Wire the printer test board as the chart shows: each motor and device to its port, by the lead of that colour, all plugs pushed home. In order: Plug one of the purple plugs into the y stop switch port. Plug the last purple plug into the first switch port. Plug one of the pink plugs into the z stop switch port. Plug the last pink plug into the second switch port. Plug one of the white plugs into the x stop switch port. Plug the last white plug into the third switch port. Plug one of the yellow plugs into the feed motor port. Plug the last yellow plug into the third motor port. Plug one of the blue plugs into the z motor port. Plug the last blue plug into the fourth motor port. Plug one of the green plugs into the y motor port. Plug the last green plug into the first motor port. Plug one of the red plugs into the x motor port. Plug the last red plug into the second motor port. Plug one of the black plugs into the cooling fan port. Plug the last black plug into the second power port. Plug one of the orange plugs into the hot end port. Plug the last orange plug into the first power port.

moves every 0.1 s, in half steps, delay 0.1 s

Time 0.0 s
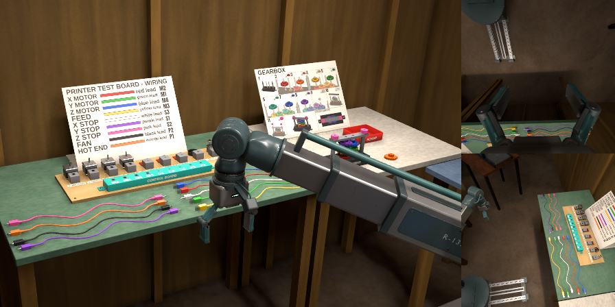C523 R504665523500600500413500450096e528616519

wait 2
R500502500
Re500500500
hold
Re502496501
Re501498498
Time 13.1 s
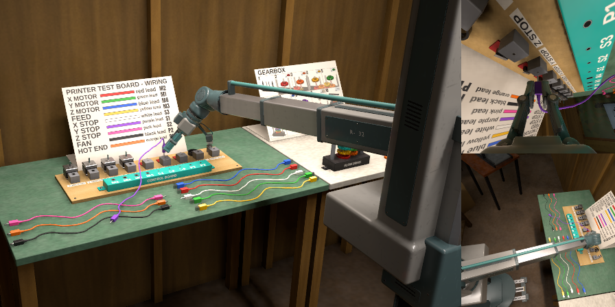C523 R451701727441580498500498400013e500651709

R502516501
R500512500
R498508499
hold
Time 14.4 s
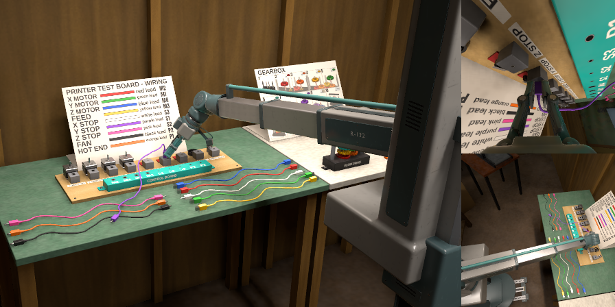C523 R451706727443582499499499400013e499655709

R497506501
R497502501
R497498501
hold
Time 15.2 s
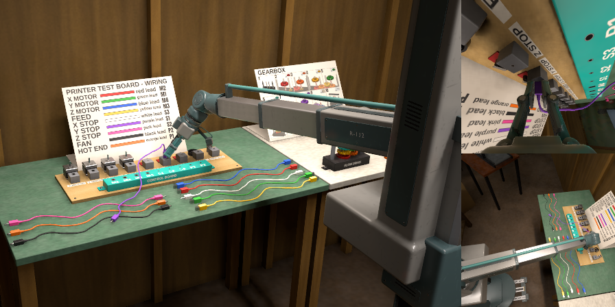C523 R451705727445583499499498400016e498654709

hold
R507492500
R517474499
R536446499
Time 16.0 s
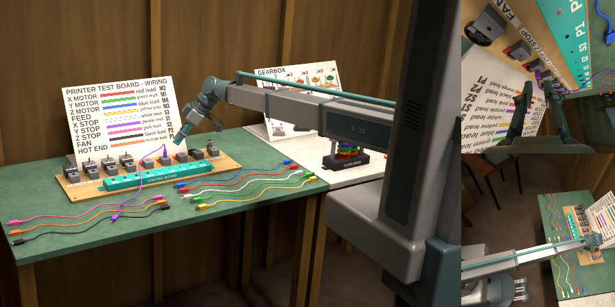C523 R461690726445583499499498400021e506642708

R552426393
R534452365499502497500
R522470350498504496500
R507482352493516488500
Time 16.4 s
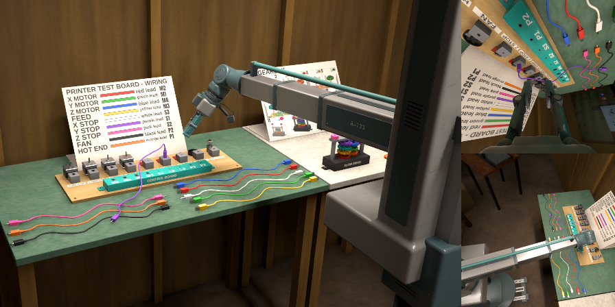C523 R470677707446584499499498400024e516629692

R488496359486532477500
R469514378480546464500
R457524401478554457500
R451530424476558456500
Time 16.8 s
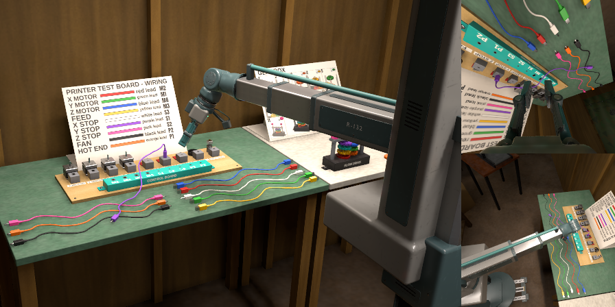C523 R467677683459591501479491403024e512625668

R448532436474560455500
R446532439473560454500
R446534439471560456500
R446534437468560458500
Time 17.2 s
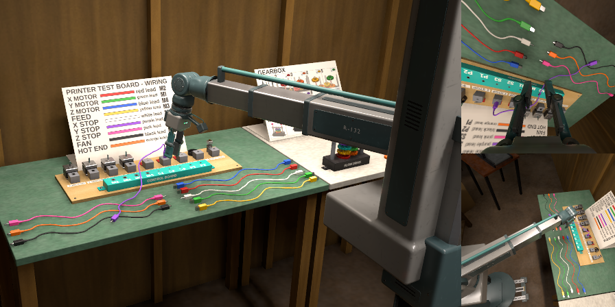C523 R458683671485599496443488419024e490626659

R442536435465560461500
R439536432461560465500
R435536430458560469500
R435534430455560474500
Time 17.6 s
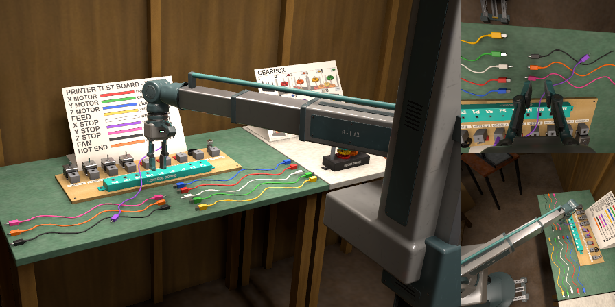C523 R448689660503597477415490448024e469631659

R435536427454562480500
R433536426450562485500
R430536427450562489500
R429536429448560493500
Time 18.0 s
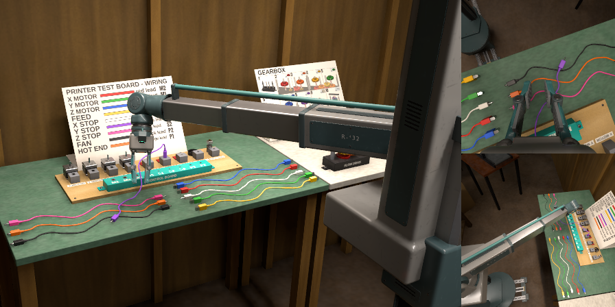C523 R436695647501586450401493485024e457642662

R432534432449558494500
R441530441456552495500
R454522454466540497500
R469512471478528500500
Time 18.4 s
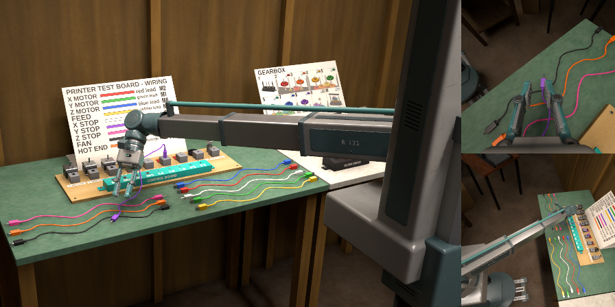C523 R425701635485569430402499520024e454656663

R485506486
R496502495494506501500
R500500500
hold
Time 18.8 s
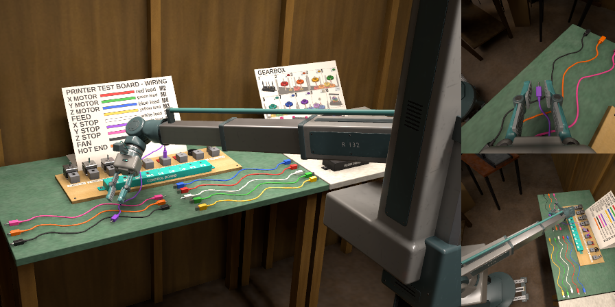C523 R422703632478564426404500528024e455661662

hold
hold
R500516500
R500532500503500499500
R500550500
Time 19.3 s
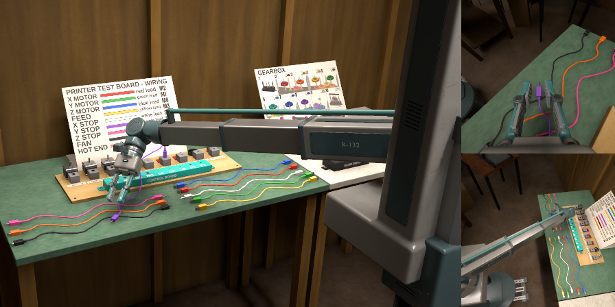C523 R422704633478564426404500528024e455662662

R498556499503498499500
R500552500
R499540502
R499522502
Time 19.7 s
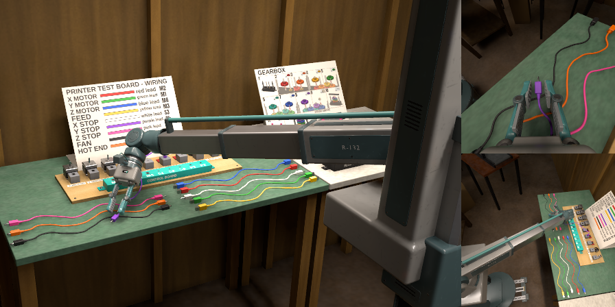C523 R422713632479565427404500528024e455669662

R500510500
hold
R501502498500500500476
R500500500
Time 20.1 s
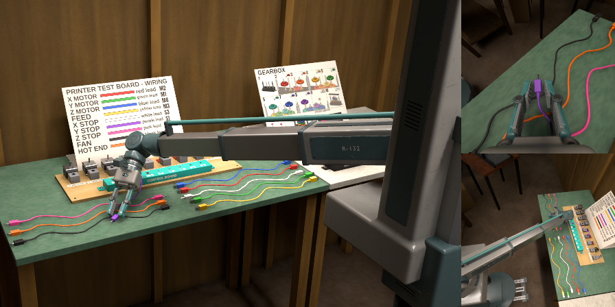C523 R422715633479565427404500528024e454672662

hold
hold
hold
hold
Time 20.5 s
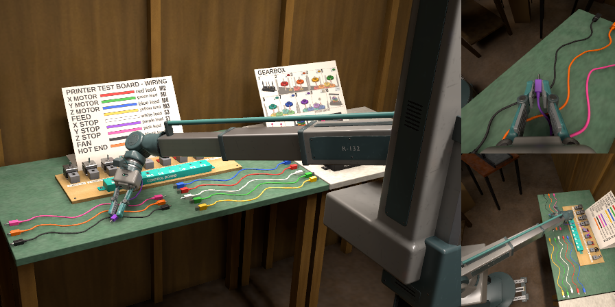C523 R422715633479565427404500528013e454672662

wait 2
R503478502
R511458505504496500500
R543446523515484502500
R577448540527470503500
R606452556538458503500
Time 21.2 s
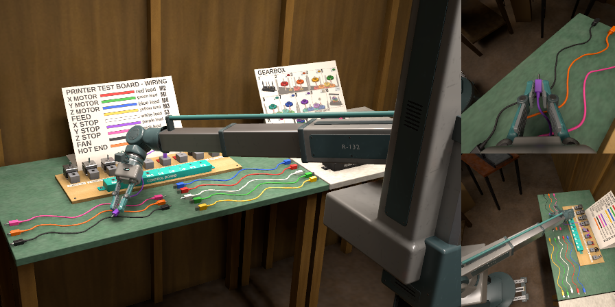C523 R424709634481567428403499525013e456666662

R621454563544452502500
R626454566547448501500
R628456568548448502500
R624456570550450504500
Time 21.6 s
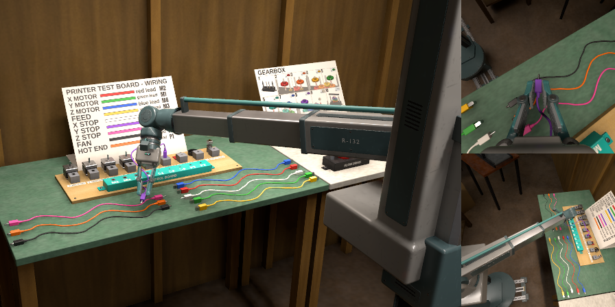C523 R444701644496583444400494497013e467650663

R614458571552452505500
R582468572558458509500
R546478572564466515500
R510490570567476521500
